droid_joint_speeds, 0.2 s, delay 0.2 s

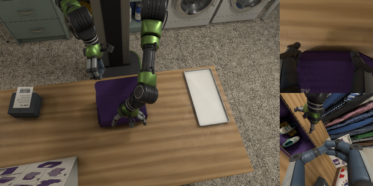R joints -16 -1 124 8 -98 32, 572 -99 296, 87 2 -50, 47 -36 81, 0, tips 0 -4 128, 12 4 130, -12 4 130. L joints -14 42 35 41 -64 82, 709 6 94, 20 1 -98, -6 -100 -2, 126, tips 0 75 145, 12 -74 146, -12 -74 146. Torso joints 803. Base. Camera 973 -38 1010, -41 12 -91, 16 98 6

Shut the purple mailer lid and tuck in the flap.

[-0.31, 0.38, -0.45, -0.49, -0.19, -0.35, 1.00, 0.000, 0.009, -0.003, 0.000, -0.007, -0.001, 0.000, -0.006, 0.000, 0.00, 0.00, 0.00, 0.00, 0.00, 0.00, 0.00, 0.000, 0.000, 0.000, 0.000, 0.000, 0.000, 0.000, 0.000, 0.000, 0.000, 0.000, 0.000, 0.00]
